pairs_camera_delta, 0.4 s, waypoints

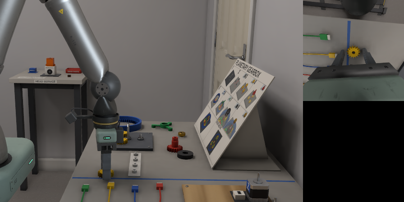R -120 181 1012, -2 97 22, -18 -22 96, 56. Base. Camera 422, 2 -97 -22

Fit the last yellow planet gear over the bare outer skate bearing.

position x=+0 y=+2 z=+0 rotation rx=+0.0 ry=-0.3 rz=+0.0 grip=-40 | base forward=+0 left=+0 turn_left=+0.0
